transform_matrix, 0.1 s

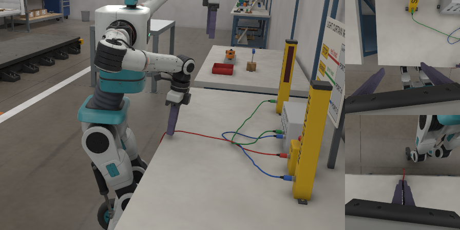R 257 -351 26, -13 4 -99, 30 95 0, 4. L 423 122 327, 0 0 -100, 0 -100 0, 128. Base. Camera 239 -1685 573, 1 94 -34, 100 0 5
right matrix: -0.944 0.300 -0.134 0.257 0.297 0.954 0.043 -0.351 0.141 0.001 -0.990 0.026; gripper: 0.004
left matrix: 1.000 0.000 0.000 0.423 0.000 -1.000 0.000 0.122 0.000 0.000 -1.000 0.327; gripper: 0.128
base: 0.000 0.000 0.000

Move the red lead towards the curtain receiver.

right matrix: -0.944 0.299 -0.136 0.266 0.296 0.954 0.043 -0.353 0.142 0.000 -0.990 0.055; gripper: 0.000
